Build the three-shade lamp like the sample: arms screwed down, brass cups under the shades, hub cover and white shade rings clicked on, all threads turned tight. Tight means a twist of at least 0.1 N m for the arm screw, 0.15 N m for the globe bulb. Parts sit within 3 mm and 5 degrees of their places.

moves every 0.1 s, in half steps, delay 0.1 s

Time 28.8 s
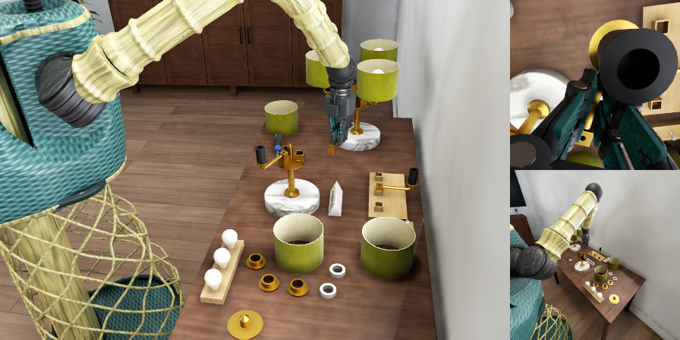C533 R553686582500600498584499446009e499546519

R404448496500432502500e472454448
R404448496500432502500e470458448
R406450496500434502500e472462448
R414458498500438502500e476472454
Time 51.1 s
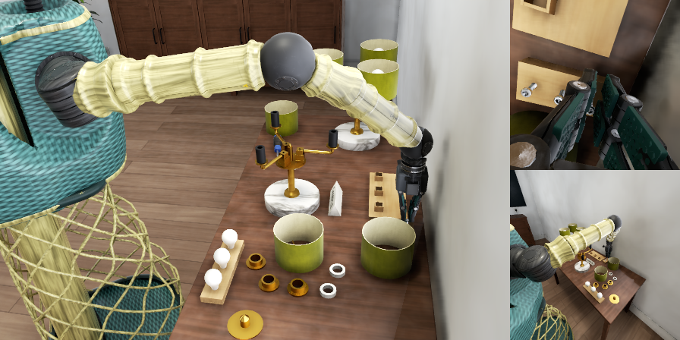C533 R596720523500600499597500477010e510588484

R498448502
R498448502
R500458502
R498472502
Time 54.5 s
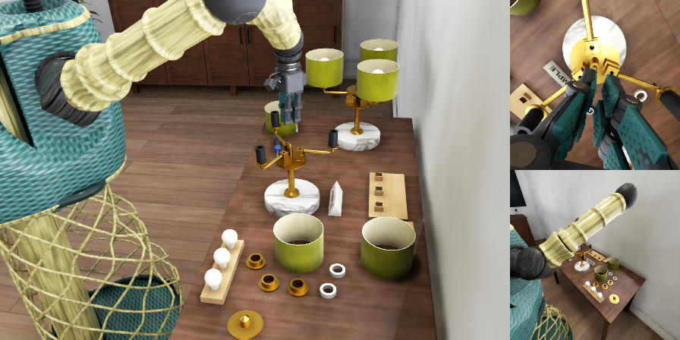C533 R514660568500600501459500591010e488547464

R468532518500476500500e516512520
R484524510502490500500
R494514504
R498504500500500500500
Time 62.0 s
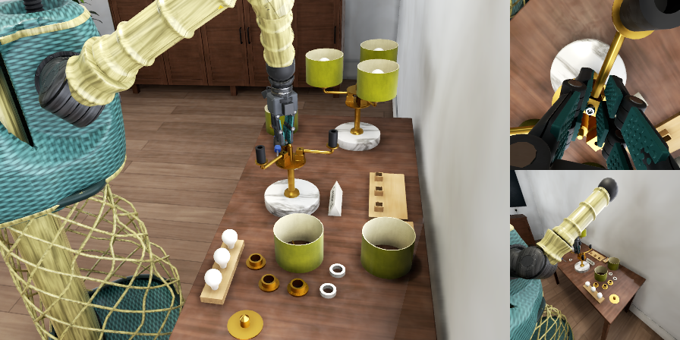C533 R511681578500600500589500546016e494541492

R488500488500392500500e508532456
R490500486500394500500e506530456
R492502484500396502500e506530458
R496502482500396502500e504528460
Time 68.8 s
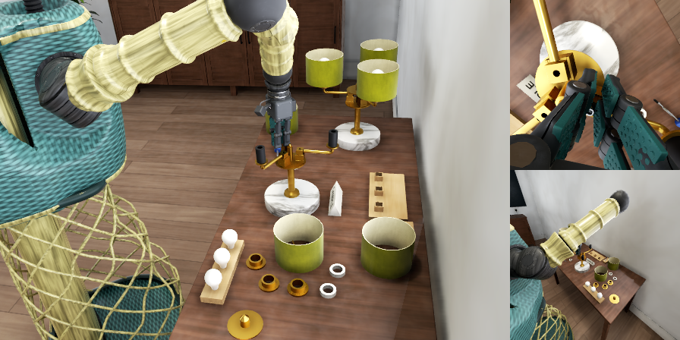C533 R509681572500600500472500596009e497554475

R500500516500602500500e500478536
R504500516500604500500e498474540
R506500516498606500500e496472542
R510500514498610500500e494472542
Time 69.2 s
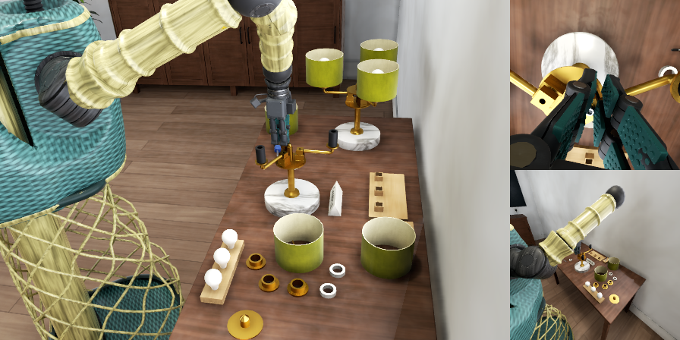C533 R509681576500600500544500590009e497549482

R512500512498610500500e494470544
R516500508498610498500e492468544
R516500506498610498500e488466546
R518500502498610498500e486464546
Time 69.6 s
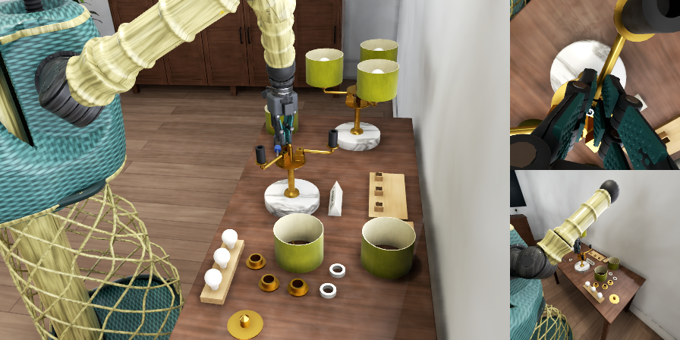C533 R512681578500600500596500528009e495543490

R518500498498608498500e484462548
R518500494498608498500e480460550
R516500492498608498500e478460552
R514500488498608500500
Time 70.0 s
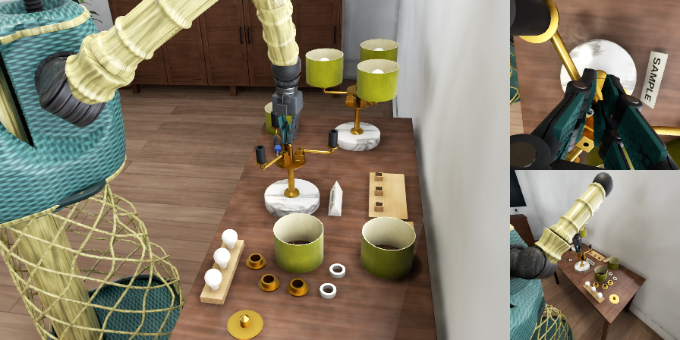C533 R515681578500600500586500450009e492536499

R512500486498608500500
R508500484498608498500e470458564
R506500486498590498500
R502500490498564500500
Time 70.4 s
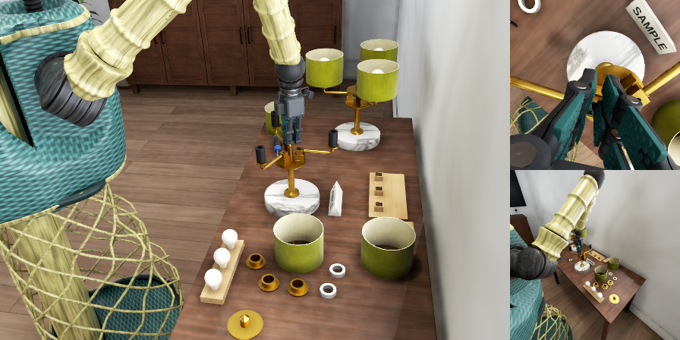C533 R518682575500600501524501403009e487527510

R502500494498536500500
R500500498498514500500
hold
hold
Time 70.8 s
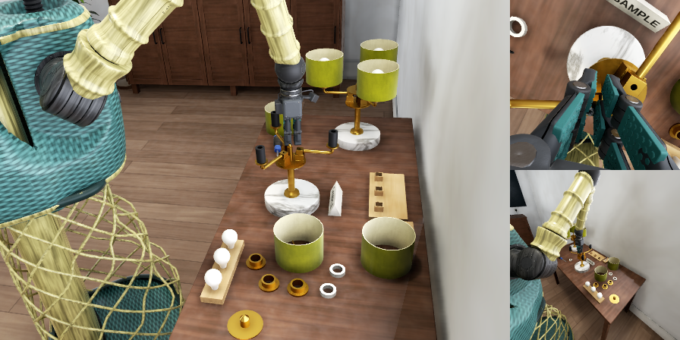C533 R518682574500600500501500400009e484524516

R500500500498498500510
R500500500500500500506
R500500500500500500500
hold
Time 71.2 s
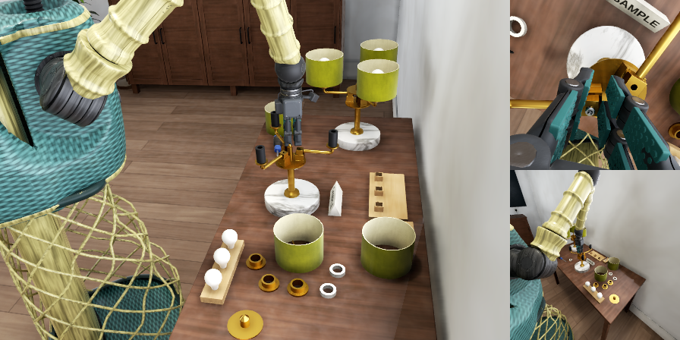C533 R518681574500600500501500400015e484524516

R500500502500494500500
R500500506500476500500
R498500508500452500500e514518472
R496500512500424500500e522528454
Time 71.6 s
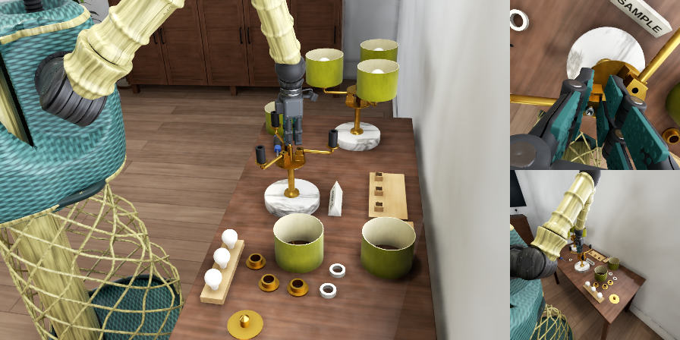C533 R518681575500600500514500401016e485525515

R492502514500402500500e528536446
R490500516502392500500e528540446
R488500514502392500500e526540448
R484502510500392500500e522540450
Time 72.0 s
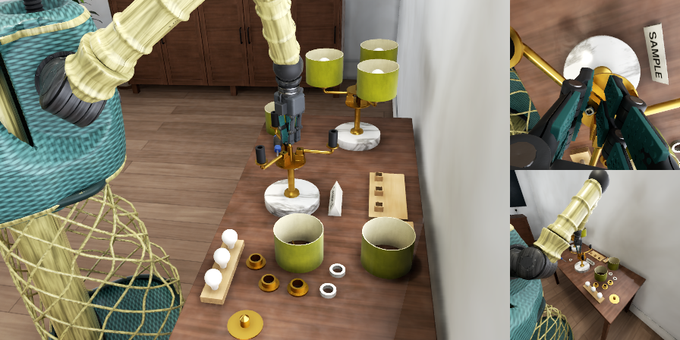C533 R516681577500600500576500435016e490532505

R482500506500392500500e520540454
R482500502502392500500e516536454
R482502500502390502500e516536456
R482502496500390502500e514536456
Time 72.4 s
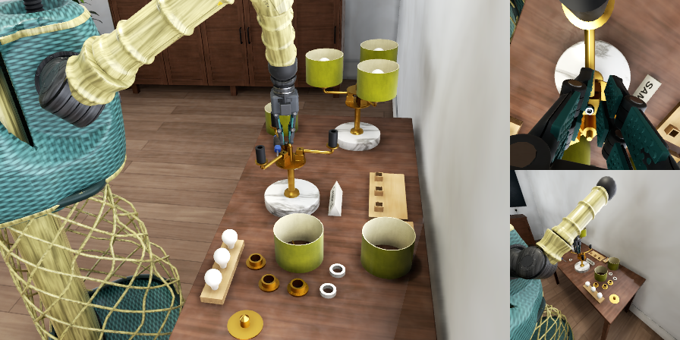C533 R513681578500600500599500511016e494540495

R482500492500392500500e510534458
R484500490502392500500e508532456
R488500488502392500500e506530456
R490500484500394502500e506530458
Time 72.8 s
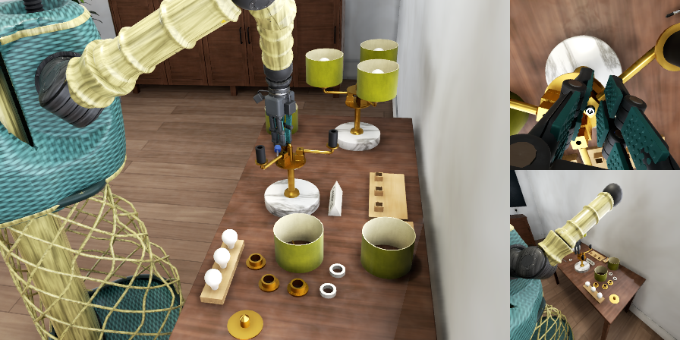C533 R509681576500600500560500580016e496547486

R494500484500396502500e504528460
R498502484502396500500e502526462
R500500484502400500500e500524466
R502500488500420500500e500520474
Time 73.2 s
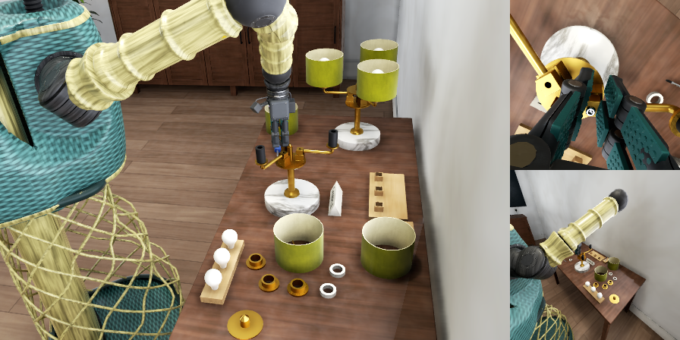C533 R508681573500600500487500599016e497553477

R504502492500444500484e500516482
R502500496500472500500
hold
R500500500
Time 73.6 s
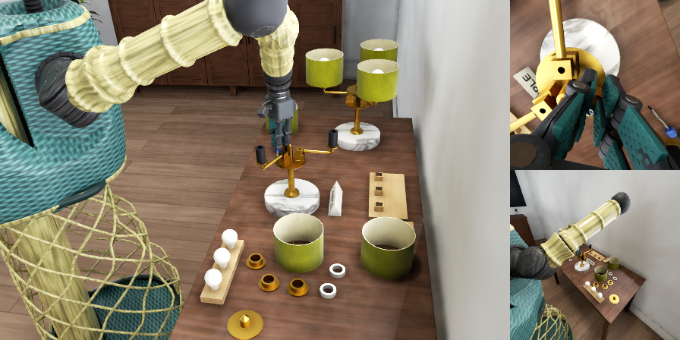C533 R509681571500600500453500589009e497556473

R500500500500504500500
R498500504500520500500
R498500506498542500500
R498500512498570500500e502484522
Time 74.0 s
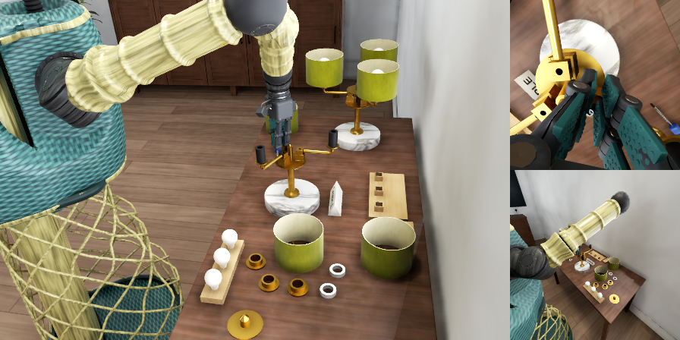C533 R509681572500600500462500593009e497555473

R498500516500592500500e500480528
R502500516500602500500e498476534
R504500516500604500500e498474538
R508500516500608500500e496474538
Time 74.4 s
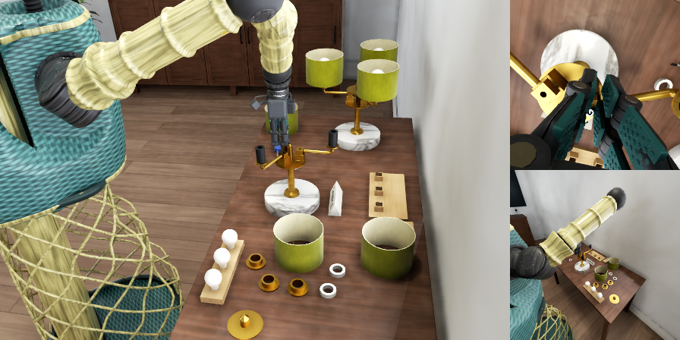C533 R508681575500600500528500596009e497551480

R512500514500610500500e494470540
R514500512498610498500e494472540
R516500508498610498500
R518500504500610498500
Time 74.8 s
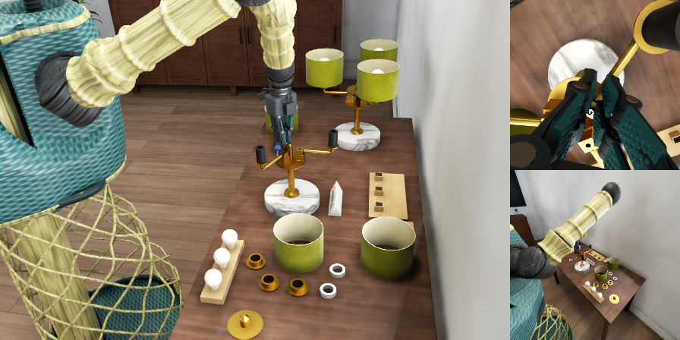C533 R511681578500600500589500546009e496545488

R518500502500610498500e486466542
R518500498498610498500e486466542
R518500494498610500500
R516500490498610500500
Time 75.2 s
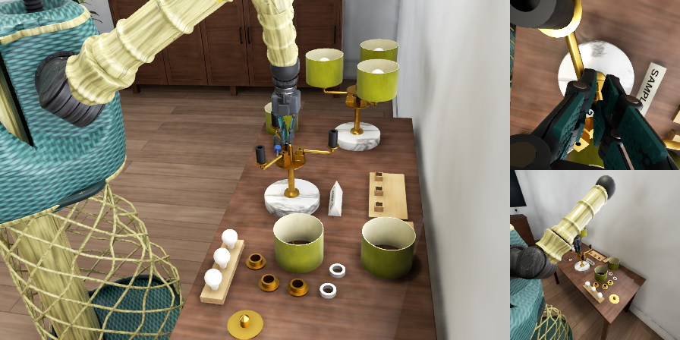C533 R515682578500600501594501466009e494539496

R514500488498608498500e474458554
R510500486498608498500e474460554
R508500484498606500500e472460558
R504498486498588500500e476466552
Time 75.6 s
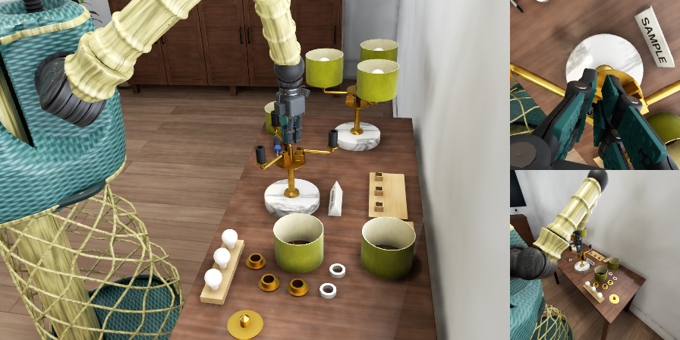C533 R517682576500600501540501408009e489530506

R502498490498562500500
R500498494498534500500
hold
hold
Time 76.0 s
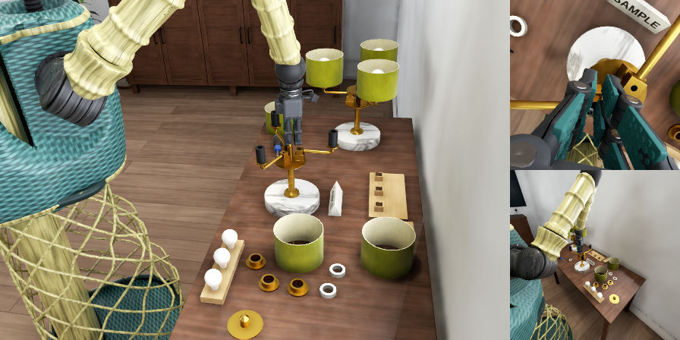C533 R518682574500600500502500400009e485525514

R500498500498500500510
R500498500500500500506
hold
hold
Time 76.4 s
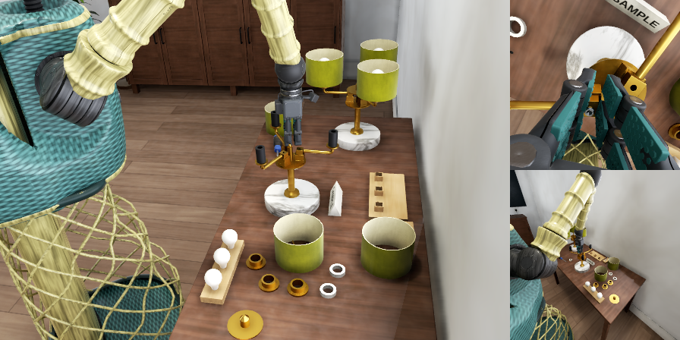C533 R518682574500600500502500400015e485525514

R500500500498498500500
R498500504498484500500
R498500508500464500500
R496500510500436500500e520528458
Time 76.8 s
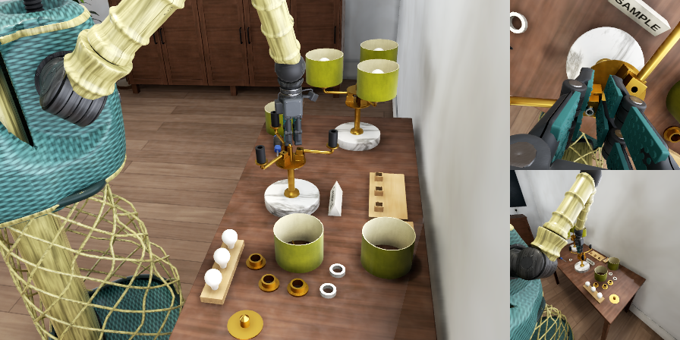C533 R518681575500600500510500401015e485525514

R494502514500408500500e528538444
R492502514500396502500
R488502514500392502500
R484500512502392500500e522540450
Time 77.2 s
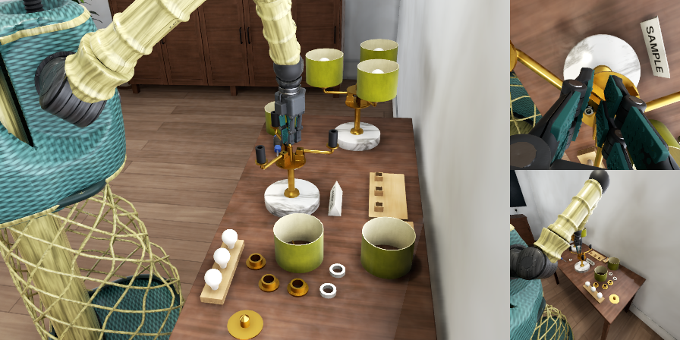C533 R516681577500600499570500429015e490532504

R482500510502392500500e520540450
R482502504502392500500e518538454
R482500500502390500500e514536456
R482500498500390502500e514534458
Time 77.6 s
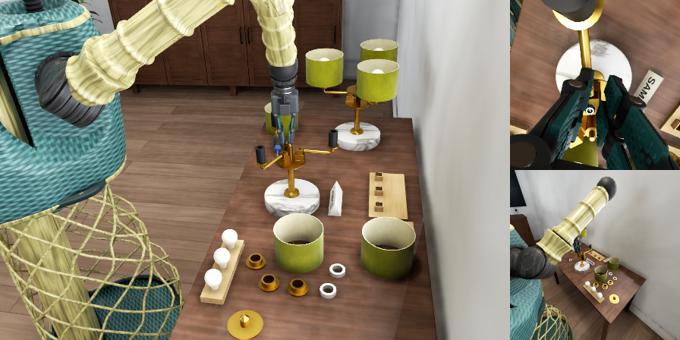C533 R513681578500600500600500502015e494540495

R482500494500392502500e512534460
R484500492502392500500e508532458
R486502488502392500500e506530458
R490500484500392500500e504530460
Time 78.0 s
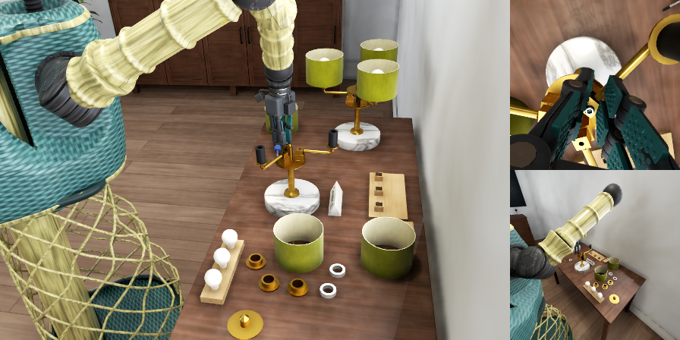C533 R510681577500600500567500574015e496547486

R494500484500394500500e504528462
R496502484500396500500e502526462
R500502484500398500500e502526464
R502500486500412502500e500520470
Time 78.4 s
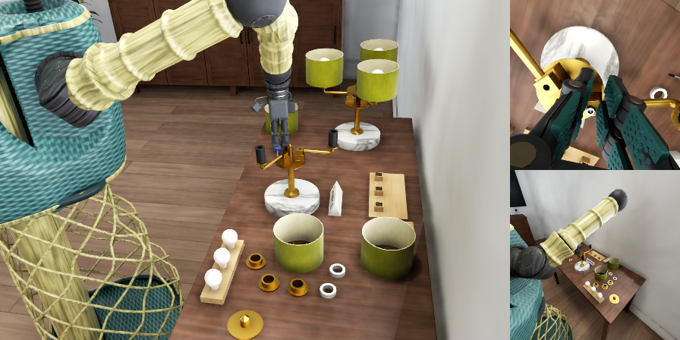C533 R508681573501600500494500600015e497553477

R502500490500434502485e500516478
R502500496500460500500
R500500500
R500500500500498500500
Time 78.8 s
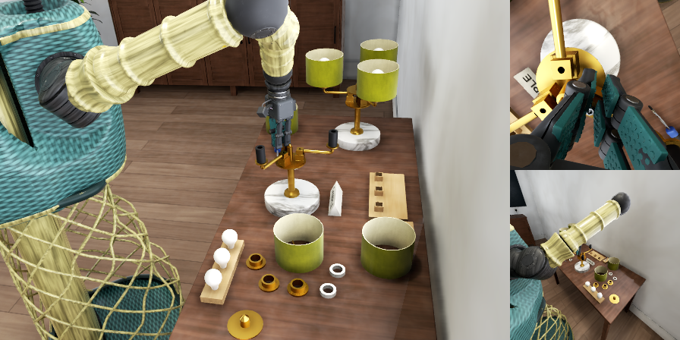C533 R509681571500600500453500588010e497556473

hold
R498500502500512500500
R498500504500532500500
R496500508500558500500e500486518
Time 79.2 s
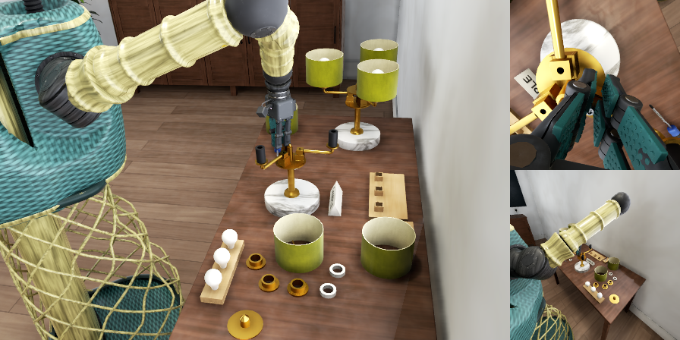C533 R509681571500600500459500591010e497556473

R498500514500584500500e500480526
R500500516498600500500e502480536
R502502518498606500500e500478536
R506502516500606500500e498474538
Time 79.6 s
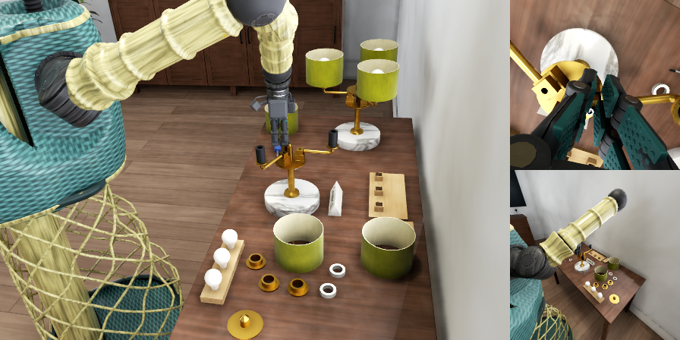C533 R508681574500600500521500598009e497552478

R510500514500608500500e496472538
R512500512500610500500e494472540
R514502510498610498500e492470542
R516502506498610498500e490470542
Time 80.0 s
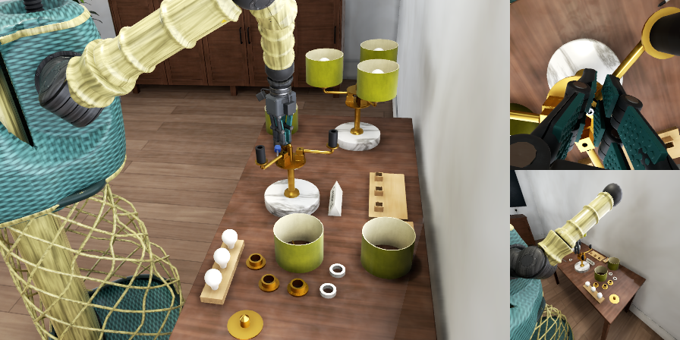C533 R511681578499600500585500553009e496547486

R518502504498610498500e490468542
R518502500498610498500
R518502496498608500500
R516502492498608500500e482462544
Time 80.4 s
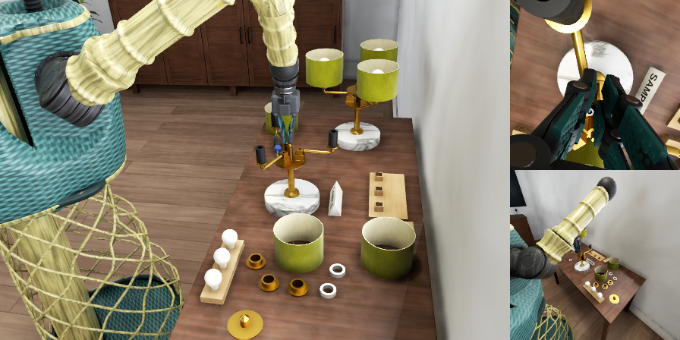C533 R514681578500600500597501474009e494540494

R514500490498608498500e478462544
R512500486498608498500e476460550
R510500484498610498500e472456558
R506500484498598498500e474460556
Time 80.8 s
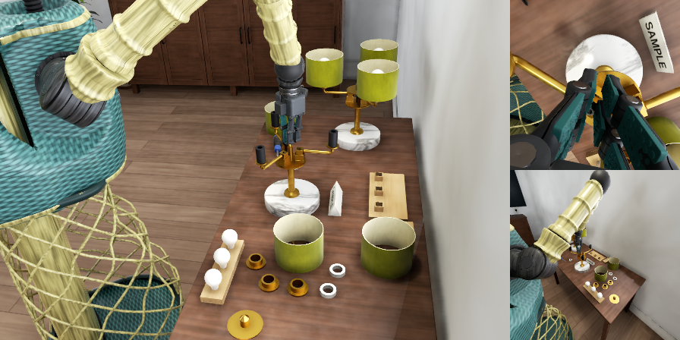C533 R517681576499600501547501412009e490532503

R502500488498572498500
R500500492498544500500
R500500498498518500500
R500500500498504500500
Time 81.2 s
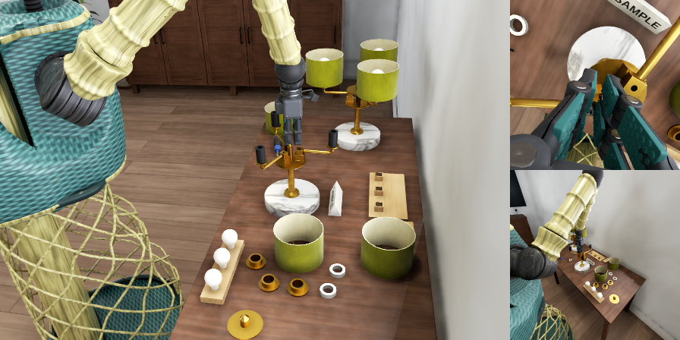C533 R518681574500600501502501400009e486526512

hold
hold
R500500500500500500510
R500500500500500500506
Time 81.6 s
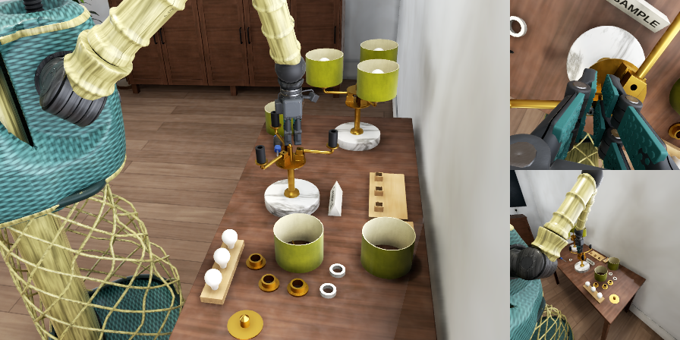C533 R518681574500600500501500400010e485526513

hold
hold
R500500502500490500500
R498500506500472500500
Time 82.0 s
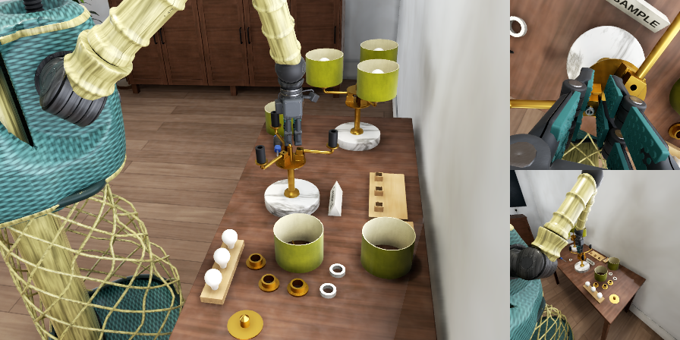C533 R518681574500600500502500400016e485526512

R498500510500448500500e514520474
R496502514500418500500e522532456
R492500514500398500500e526540448
R488500516502392500500e526540450
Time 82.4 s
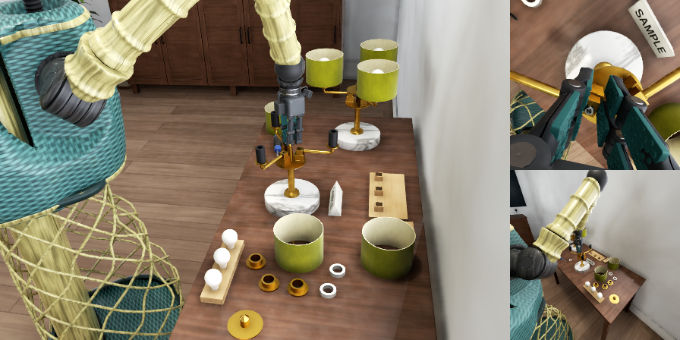C533 R517681576500600499548500412015e488530507

R486502514502392500500e524540452
R484500510502392500500e520540454
R482502506500390500500e518538456
R482502502500390500500e516536458
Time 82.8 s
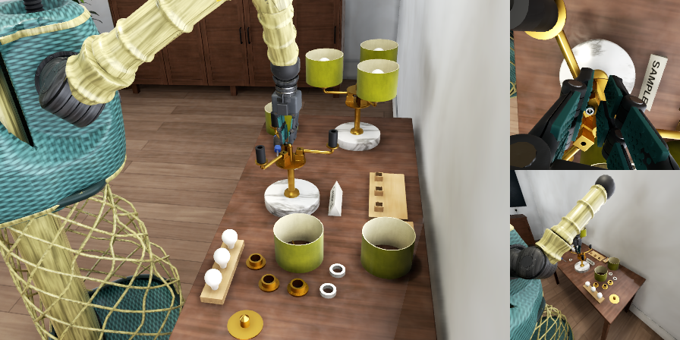C533 R514681578500600500597500475016e493538497

R482500500502392500500e512534458
R482500496502392502500e510532458
R484500492500392502500e510532460
R486500488500392500500e508530458
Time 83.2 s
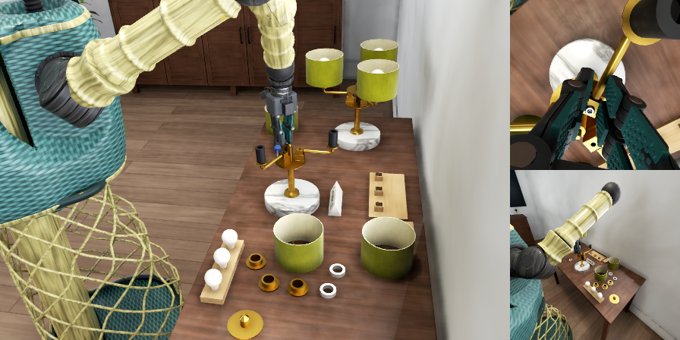C533 R511681578500600500585500553016e496545488

R488502486502392500500e504528458
R492500484502394500500e502526460
R494500484500396500500e502526462
R498502484500396500500e502526464
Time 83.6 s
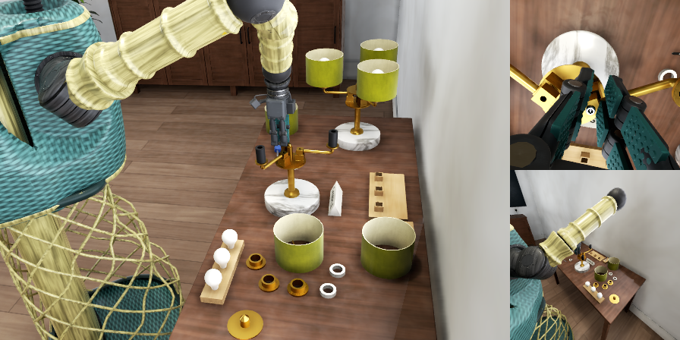C533 R508681574501600500521500598016e497551479

R502502484500404502500e500524468
R504500488500426502500e500518476
R502500494500450500484e500512486
R500500498500476500500
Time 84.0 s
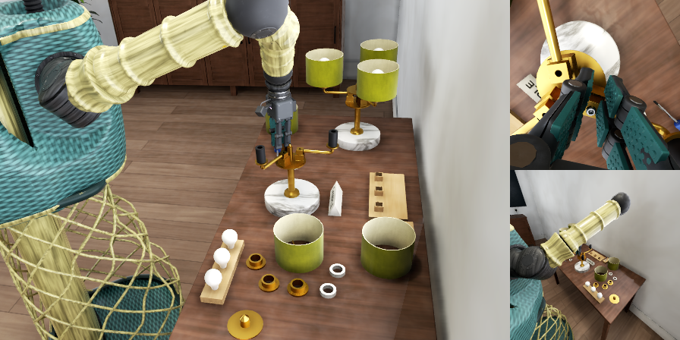C533 R509681571500600500460500592016e497556473

R500500502500492500500
R500500500
R500500500500506500500
R498500504500524500500
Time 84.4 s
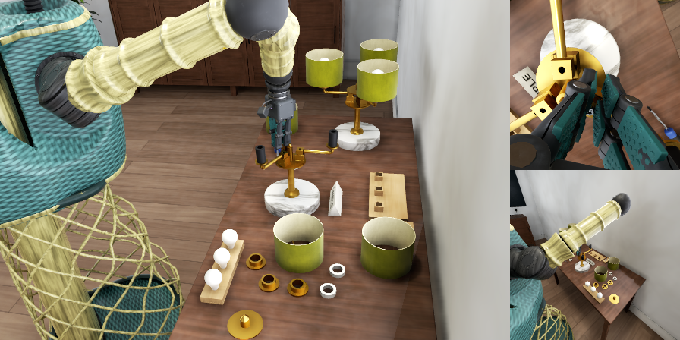C533 R509681571500600500454500589009e497557472

R498500508500548500500
R498500512500576500500e500482524
R498500516498594500500e502482530
R502500518498602500500e502478534
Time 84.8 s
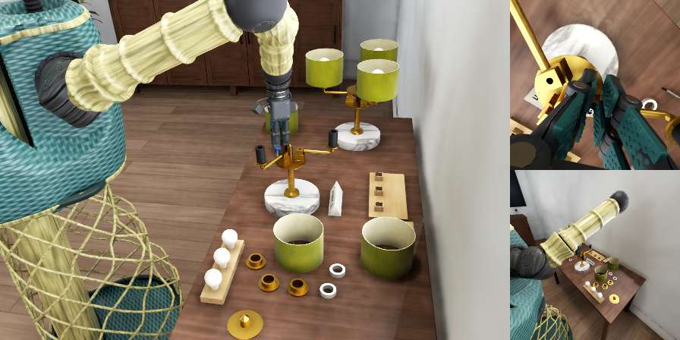C533 R508681573500600500494500600009e497554475

R506500516500604500500e498476536
R508500516500608498500e496474538
R512500514498610498500e496472540
R514500512498608498500e494470540
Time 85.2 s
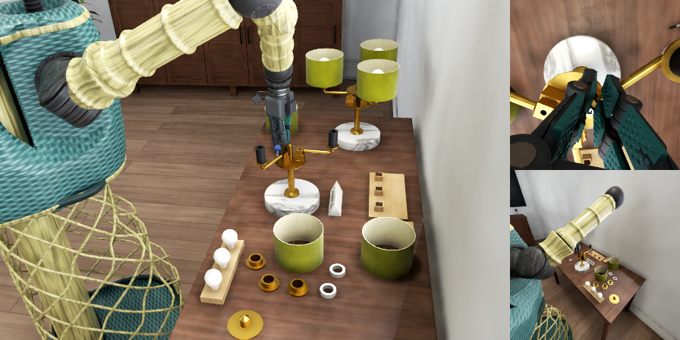C533 R509681577500600500567500574009e497550482

R516500508500608498500e490466540
R518500504500610498500e490468540
R518500500498610500500e488468540
R518500498498608500500e486466542
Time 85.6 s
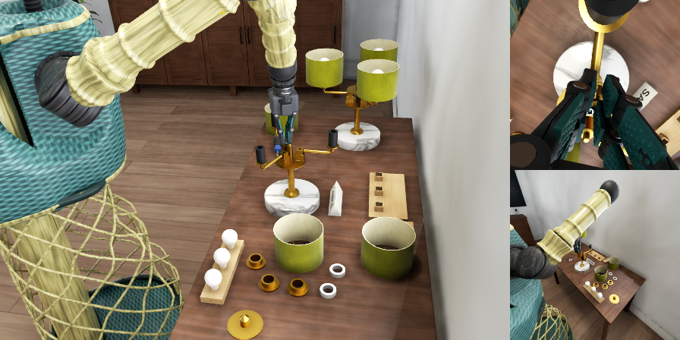C533 R513681579500600500600500502009e496543490

R516500494498608498500e482462542
R516500490498608498500e480460546
R512500488498608498500e478458548
R510500486498608500500e476458552
